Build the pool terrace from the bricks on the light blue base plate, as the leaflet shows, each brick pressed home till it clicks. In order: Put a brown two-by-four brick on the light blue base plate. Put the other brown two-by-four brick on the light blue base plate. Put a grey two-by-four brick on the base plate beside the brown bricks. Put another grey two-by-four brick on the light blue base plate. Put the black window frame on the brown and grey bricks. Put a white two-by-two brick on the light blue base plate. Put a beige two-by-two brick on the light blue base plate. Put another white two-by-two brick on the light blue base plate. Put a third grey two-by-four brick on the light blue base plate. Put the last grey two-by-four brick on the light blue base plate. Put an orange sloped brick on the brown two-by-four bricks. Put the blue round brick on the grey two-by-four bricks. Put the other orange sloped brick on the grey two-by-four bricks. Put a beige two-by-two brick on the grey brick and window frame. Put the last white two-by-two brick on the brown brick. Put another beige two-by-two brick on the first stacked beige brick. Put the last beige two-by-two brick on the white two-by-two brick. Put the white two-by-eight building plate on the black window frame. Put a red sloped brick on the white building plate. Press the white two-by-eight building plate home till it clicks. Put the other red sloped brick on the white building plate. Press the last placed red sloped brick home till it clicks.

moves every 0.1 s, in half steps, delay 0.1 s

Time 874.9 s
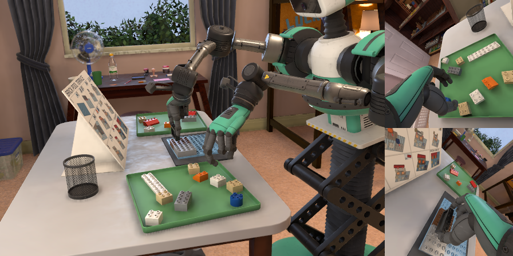C517 R483591540500600502473499596039t515509624i515582625m506545562r490543556l478542551e524523590 L517585465499600501580500560042t515482624i524425625m506424625r490460566l478461560e599540419

L510518475
hold
hold
L500500500
hold
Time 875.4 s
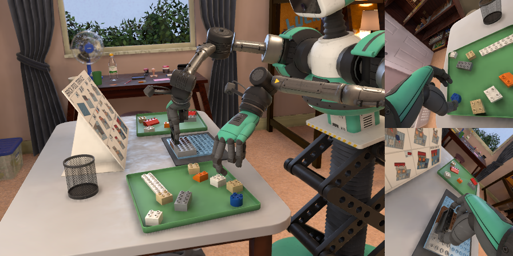C517 R483593540499600501474499597039t515509624i515582625m506545562r490543556l478542551e524524589 L520587457499600500578500563043t515482624i524425625m506424625r490460566l478461560e605540416

hold
R502504501497498500500
R504508501493496502500
R504510501
R502510501
R500510500
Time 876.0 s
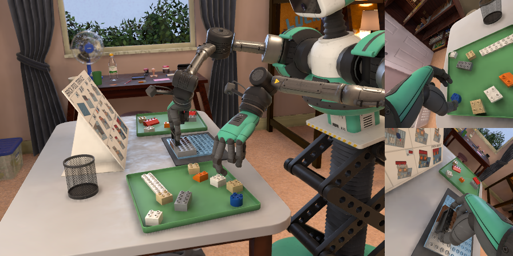C517 R483594540498600498473502596039t515509624i515582625m506545562r490543556l478542551e524524591 L520587457500600500578500563043t515482624i524425625m506424625r490460566l478461560e605541416

R502510501
R502510501
R500516500
R500522500
R500524500
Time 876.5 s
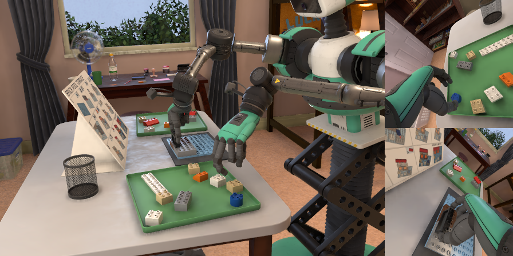C517 R483596540498600498473502596039t515510624i515582625m506545562r490543556l478542551e524525591 L520587457499600500578500563043t515482624i524425625m506424625r490460566l478461560e605540416

R502524501
R502526501
Ri503474496
Rt501520498i502480498
R500514503t500507500i500493500
R499504502t500501500i500499500
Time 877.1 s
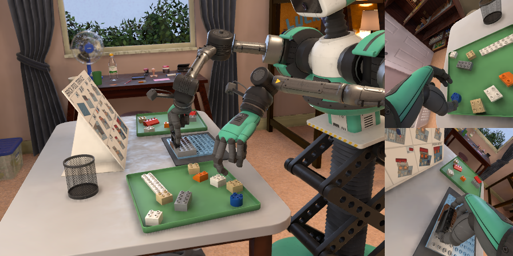C517 R483597540498600497473502596039t515510624i515582625m506545562r490543556l478542551e524526591 L520587457499600500578500563043t515482624i524425625m506424625r490460566l478461560e605541416

R500502500t500501500i500499500
Rt500503500i500498500m500498512r500498510l501497508
Rt501510500i501491500m500498511r500498509
Rt501518499i501483499m500499506r500499504l501499504
Rt501525497i502476496m500500497r500500497l500501498
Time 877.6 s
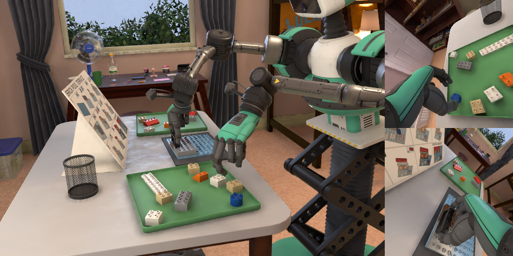C517 R483596540498600498473502596039t515509624i515583625m506543572r490541564l479539558e524526591 L520587457499600500578500563043t515482624i524425625m506424625r490460566l478461560e605541416

Rt501512499i501488499m500500497r500500498l500500498 L498502506
R502500501t500499500i500501500m500500501r500500501l500499501 L495506519
R502498501t500498500i500502500r500500502l500500501 L488514540
Rt500497500i500502500m500500502l500500501 L481524564
R500488500i500502500 L477532582
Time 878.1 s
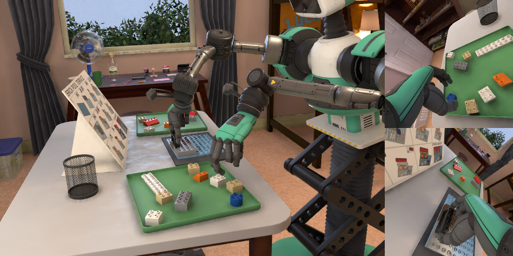C517 R483596540499600498473502596042t515507624i515584625m506543571r490541563l478539557e524526591 L518589462500600500578500563043t515482624i524425625m506424625r490460566l478461560e602541418

R500470500t500497500i500503500 L476536589e422516545
R495446512t500496500i500505500m500500501r500500501l501500501e507466511 L480536572
R487426531t500497500m500500502r500500502l501500502e512444520 L489532542
R475430562e516444544 L496524517
R461454595500500497500m500500502r500500502e515468570
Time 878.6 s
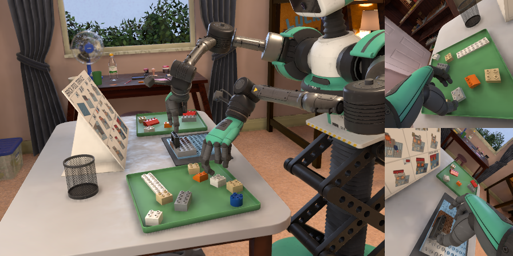C517 R481585543498600498473502596048t515503624i515590625m506543573r490541565l479539559e525519593 L514597479500600500578500563043t515482624i524425625m506424625r490460566l478461560e587545426

R449480619500498497500e514492584 L499502502500500500500
R445498630e515502585
R446506632e517506576
R446506629e518512572
R446504629503498500500
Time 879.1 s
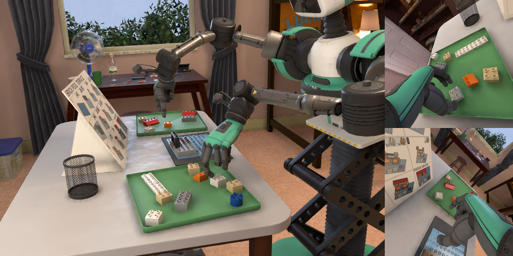C517 R468582573500600498472502596049t515503624i515590625m506543574r490541566l479539559e529516612 L513598479500600500578500563043t515482624i524425625m506424625r490460566l478461560e586546427

R446506629
R446504629
R446506629
R446504629502498501500e511512527
R444504628e507510516
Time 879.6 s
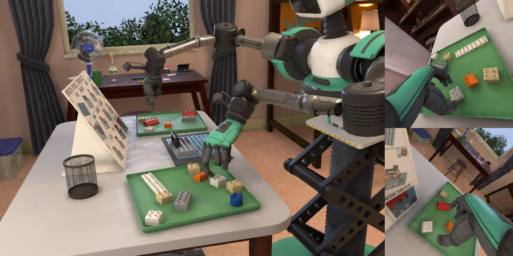C517 R454583606500600499471501596049t515503624i515590625m506543574r490541566l479539559e533521626 L513598479500600500578500563043t515482624i524425625m506424625r490460566l478461560e586546426

R446504626502498501500e499516507
R447508622e491524495
R454510600e489522488
R471518564e490516487
R487522528e492514491
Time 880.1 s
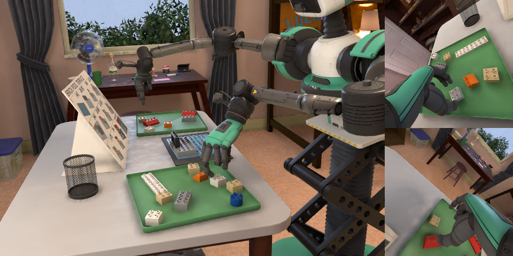C517 R441584633501600499470501595049t515503624i515590625m506543574r490541566l479539559e533525627 L513598479500600500578500563043t515482624i524425625m506424625r490460566l478461560e586546427

R494512508
hold
hold
hold
hold
